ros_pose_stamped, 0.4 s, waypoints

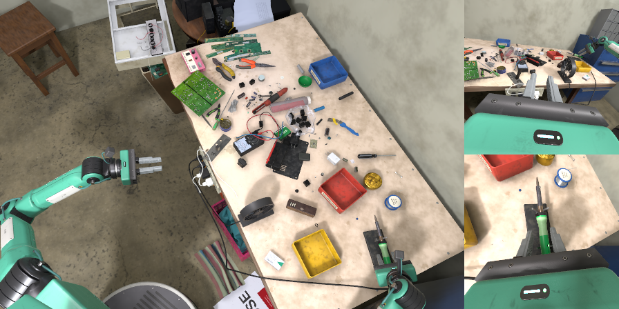R 792 -553 813, 61 24 -76, 66 -68 32, 36. L 569 239 928, 72 -68 -13, -69 -72 0, 22. Base. Camera 324 -243 1997, 36 25 -90, 59 -81 1
right_pose: {position: {x: 0.7920, y: -0.5534, z: 0.8127}, orientation: {x: 0.849, y: 0.398, z: 0.347, w: 0.024}}
right_gripper: {position: 0.0357}
left_pose: {position: {x: 0.5689, y: 0.2391, z: 0.9275}, orientation: {x: 0.698, y: -0.281, z: 0.611, w: 0.244}}
left_gripper: {position: 0.0224}
base: {forward: 0.0000, left: 0.0000, turn_left: 0.000}

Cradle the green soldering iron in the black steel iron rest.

right_pose: {position: {x: 0.7161, y: -0.5049, z: 0.9015}, orientation: {x: 0.848, y: 0.399, z: 0.348, w: 0.023}}
left_pose: {position: {x: 0.5687, y: 0.2391, z: 0.9276}, orientation: {x: 0.698, y: -0.281, z: 0.611, w: 0.244}}
base: {forward: 0.0000, left: -0.0001, turn_left: 0.000}
